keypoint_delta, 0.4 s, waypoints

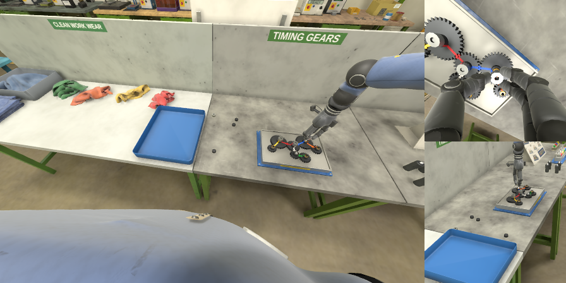R 533 617 481, 1 100 0, 91 -1 42, 16, tips 0 -19 176, 15 18 178, -15 20 178. Base. Camera 714, -1 81 59, 100 1 0

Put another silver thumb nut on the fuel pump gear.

R500502500513500506487500494t500514495i500489496m500489496 B500500499
